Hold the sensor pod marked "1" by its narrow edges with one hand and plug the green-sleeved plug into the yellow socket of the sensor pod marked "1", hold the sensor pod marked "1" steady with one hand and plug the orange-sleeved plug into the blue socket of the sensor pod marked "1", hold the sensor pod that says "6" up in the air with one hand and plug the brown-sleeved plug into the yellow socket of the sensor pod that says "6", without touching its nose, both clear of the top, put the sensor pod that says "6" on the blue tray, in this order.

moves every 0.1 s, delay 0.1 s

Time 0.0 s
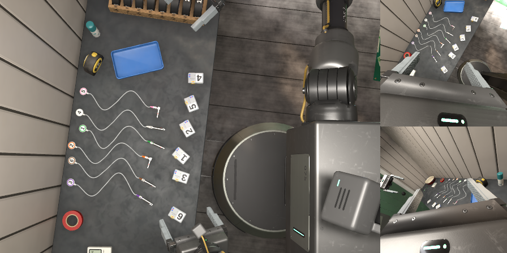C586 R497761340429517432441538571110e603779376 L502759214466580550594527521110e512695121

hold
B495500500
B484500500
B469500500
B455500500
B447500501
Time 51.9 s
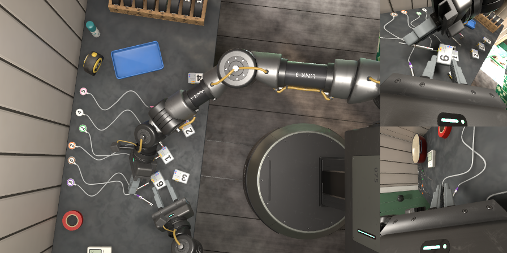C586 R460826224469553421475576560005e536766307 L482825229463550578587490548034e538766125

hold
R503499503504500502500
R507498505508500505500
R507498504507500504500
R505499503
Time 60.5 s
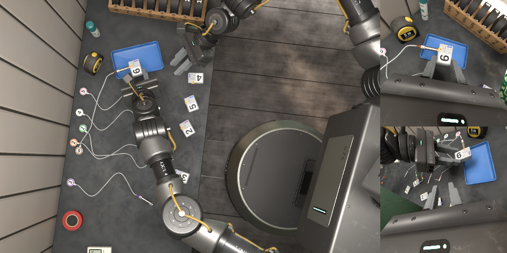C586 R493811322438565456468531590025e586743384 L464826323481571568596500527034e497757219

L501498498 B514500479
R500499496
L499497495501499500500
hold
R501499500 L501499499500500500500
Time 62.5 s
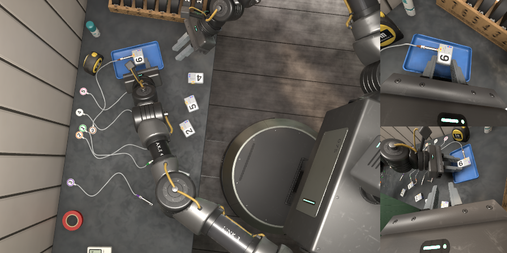C586 R494811327436565458472531591025e588743386 L463840328482571569597500525036e496767226

L500501500
hold
hold
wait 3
L499499499
hold
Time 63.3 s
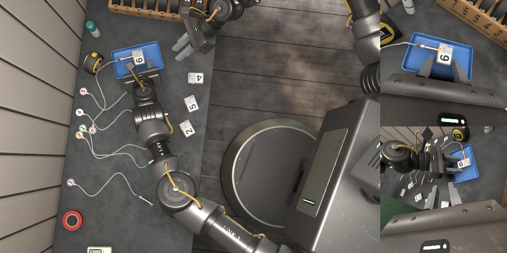C586 R494811327436565458472531591025e588743386 L463840328482571569597500525045e496767226

hold
hold
L501481496
L502462492
L503454487
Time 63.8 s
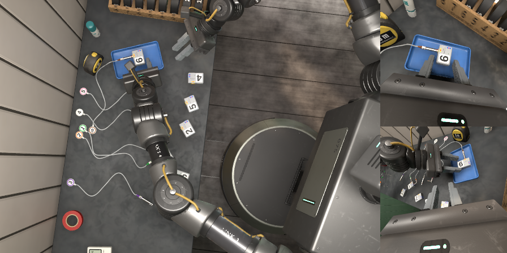C586 R494811327436565458472531591025e588743386 L463832326482570569597500525045e492761222

L505460484
L503475489500500500500
L501491496
hold
hold
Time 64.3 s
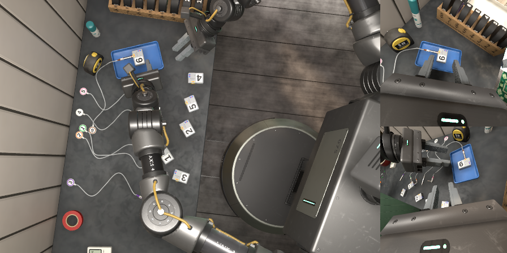C586 R494811327436565458472531591025e589743386 L464821322482570569597500526045e488753215

hold
hold
hold
hold
hold
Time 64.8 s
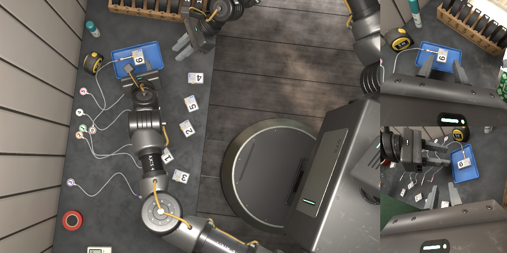C586 R494811327436565458472531591025e588743386 L464821322482570569597500525045e488753215

hold
hold
hold
hold
hold
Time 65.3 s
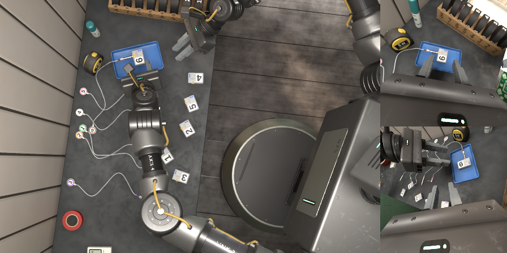C586 R494811327436565458472531591025e588743386 L464821322482570569597500525045e488753215

hold
hold
hold
hold
hold
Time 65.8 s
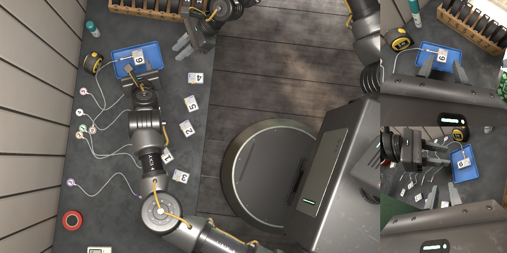C586 R494811327436565458472531591025e588743386 L464822322482570569597500525045e488753215

done
